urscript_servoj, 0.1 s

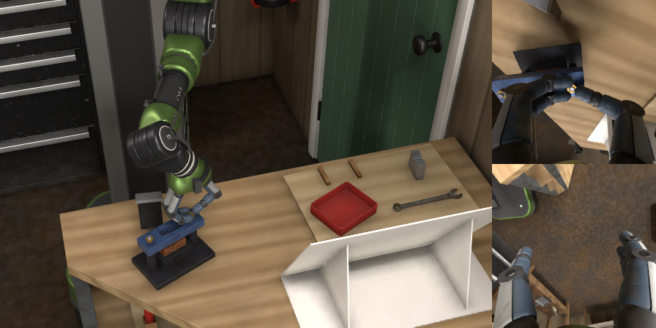R joints -2 55 20 1 -115 2, 661 -198 184, 0 0 -100, 100 0 0, 126, tips 0 -75 146, 12 74 147, -12 74 147. L joints -4 18 70 -34 -110 -60, 540 244 101, 0 0 -100, -52 85 0, 2, tips 0 9 126, 12 -9 130, -12 -11 131. Torso joints 828. Base. Camera 1667 448 1285, -74 -6 -67, -8 100 0
servoj([-0.0349, 0.9573, 0.3498, 0.0246, -2.0050, 0.0372]) # right
rq_move(0) # right
set_thumb([0.000, -0.075, 0.146]) # right
set_index([0.012, 0.074, 0.147]) # right
set_middle([-0.012, 0.074, 0.147]) # right
servoj([-0.0733, 0.3192, 1.2166, -0.5880, -1.9211, -1.0452]) # left
rq_move(250) # left
set_thumb([0.000, 0.009, 0.126]) # left
set_index([0.012, -0.009, 0.130]) # left
set_middle([-0.012, -0.011, 0.131]) # left
set_torso([0.828])
set_base([0.000, 0.000, 0.0000])

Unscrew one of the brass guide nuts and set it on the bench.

servoj([-0.0349, 0.9557, 0.3530, 0.0247, -2.0065, 0.0372]) # right
servoj([-0.0726, 0.3214, 1.2121, -0.5877, -1.9252, -1.0392]) # left
rq_move(227) # left
set_thumb([0.000, 0.016, 0.127]) # left
set_index([0.012, -0.016, 0.130]) # left
set_middle([-0.012, -0.017, 0.131]) # left
set_base([0.000, 0.000, -0.0001])
